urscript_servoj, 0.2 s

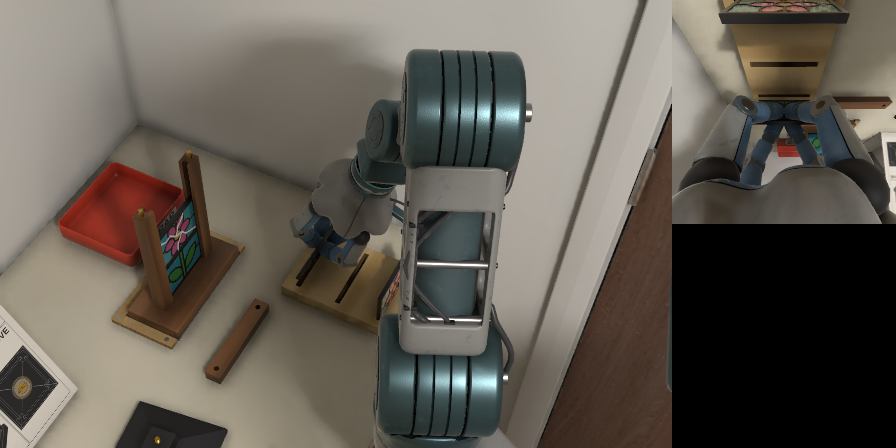R joints 9 39 14 132 -22 23 -100, 528 -190 84, 36 11 -93, 42 87 27, 9, tips 0 -14 156, 14 0 156, 0 14 156, -14 0 156. Torso joints 583. Base. Camera -13 368 1064, 43 -46 -77, -72 -69 1
servoj([0.1574, 0.6801, 0.2446, 2.3063, -0.3782, 0.3977, -1.7382])
rq_move(241)
set_thumb([0.000, -0.014, 0.156])
set_index([0.014, 0.000, 0.156])
set_middle([0.000, 0.014, 0.156])
set_ring([-0.014, 0.000, 0.156])
set_torso([0.583])
set_base([0.000, 0.000, 0.0000])

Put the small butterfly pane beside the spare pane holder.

servoj([0.1297, 0.6522, 0.2782, 2.2658, -0.3140, 0.4150, -1.7120])
rq_move(255)
set_thumb([0.000, -0.005, 0.151])
set_index([0.000, 0.000, 0.148])
set_middle([0.000, -0.001, 0.147])
set_ring([0.001, 0.000, 0.148])
set_base([0.000, 0.000, 0.0004])
